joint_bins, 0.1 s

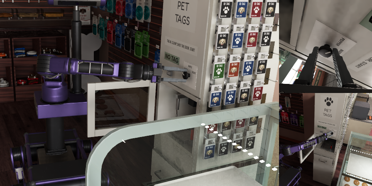R joints -163 -69 -94 83 6 8 -8, 601 474 1220, 29 96 -5, -37 16 92, 33. Torso joints 120. Camera 1954 -213 1634, -89 32 -32, 33 94 4

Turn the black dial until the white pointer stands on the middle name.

128 128 127 127 134 129 135 0 128
